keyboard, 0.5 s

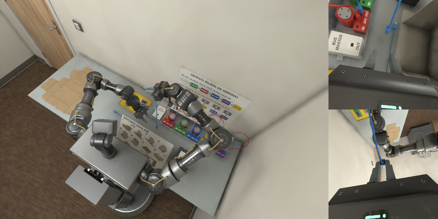R -34 854 589, -71 57 42, -51 0 -86, 14. L -52 1275 599, 49 82 -29, -51 0 -86, 34. Base. Camera 1404, 6 88 48, 100 -6 0

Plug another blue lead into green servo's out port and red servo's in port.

R> x14
